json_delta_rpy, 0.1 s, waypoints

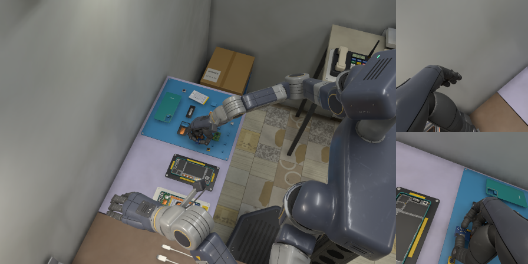R 498 -40 854, -10 28 -96, 100 2 -10, 7, tips 18 31 107, 18 61 108, 7 44 65, -10 42 58, -22 41 52. L 452 390 1157, 26 0 -97, -97 0 -26, 96, tips 15 12 123, 21 -106 124, 4 -106 125, -12 -107 122, -28 -104 102. Base. Camera 195 613 2029, 23 -50 -84, -88 -48 4

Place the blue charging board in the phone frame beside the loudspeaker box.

{"right": {"position": {"x": -82.9, "y": 68.8, "z": 0.0}, "rotation": {"roll": -0.1, "pitch": 1.2, "yaw": 2.0}, "grip": 0.00, "thumb": {"thumb_x": -0.6, "thumb_y": 3.0, "thumb_z": -2.1}, "index": {"index_x": 1.0, "index_y": -6.0, "index_z": -2.9}, "middle": {"middle_x": 0.0, "middle_y": 0.0, "middle_z": -0.3}, "ring": {"ring_x": -0.1, "ring_y": 0.1, "ring_z": -0.1}, "little": {"little_x": 0.2, "little_y": 0.0, "little_z": -0.2}}, "left": {"position": {"x": 0.4, "y": -0.2, "z": 0.1}, "rotation": {"roll": 0.4, "pitch": -0.2, "yaw": 0.1}}, "base": {"forward": 0.0, "left": -0.2, "turn_left": 0.0}}
